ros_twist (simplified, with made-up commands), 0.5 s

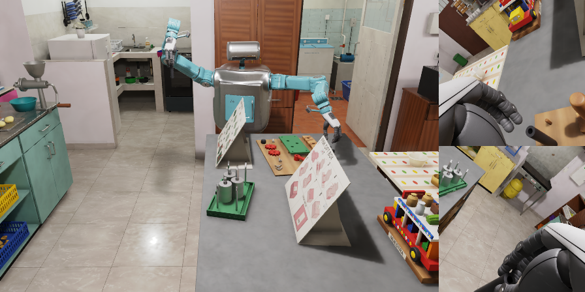R 492 -331 479, 0 0 -100, 100 -1 0, 9, tips 16 34 124, 24 58 125, 6 59 125. L 610 558 148, -1 0 -100, -64 -77 1, 30, tips 15 -24 125, 24 -69 125, 6 -69 126. Base. Camera 2357 382 854, -89 -21 -41, -23 97 -1

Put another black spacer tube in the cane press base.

right_twist: {linear: {x: 0.000, y: 0.000, z: 0.000}, angular: {x: 0.00, y: 0.00, z: 0.00}}
right_gripper: {position: 0.000}
right_thumb: {thumb_x: 0.000, thumb_y: 0.000, thumb_z: 0.000}
right_index: {index_x: 0.000, index_y: 0.000, index_z: 0.000}
right_middle: {middle_x: 0.000, middle_y: 0.000, middle_z: 0.000}
left_twist: {linear: {x: 0.029, y: 0.030, z: -0.030}, angular: {x: -0.01, y: 0.00, z: 0.02}}
left_gripper: {position: 0.030}
left_thumb: {thumb_x: 0.000, thumb_y: 0.000, thumb_z: 0.000}
left_index: {index_x: 0.000, index_y: 0.000, index_z: 0.000}
left_middle: {middle_x: 0.000, middle_y: 0.000, middle_z: 0.000}
cmd_vel: {linear: {x: 0.000, y: 0.000}, angular: {z: 0.000}}
